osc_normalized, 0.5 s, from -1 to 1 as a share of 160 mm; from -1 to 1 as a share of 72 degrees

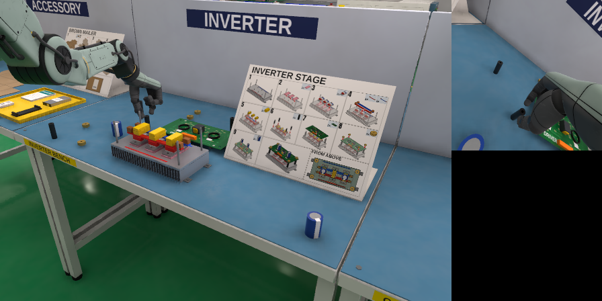R 735 275 72, 0 0 -100, 100 -1 0, 15, tips 20 32 149, 20 80 150, 8 52 89, -13 48 80. Base. Camera -74 -586 517, 74 48 -46, 54 -84 0

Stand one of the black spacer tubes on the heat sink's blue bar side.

[0.000, 0.001, -0.102, 0.000, 0.000, 0.000, 0.97, 0.004, 0.035, 0.000, 0.011, -0.042, 0.001, 0.000, 0.000, 0.000, 0.000, 0.000, 0.000, 0.000, 0.000, 0.000]
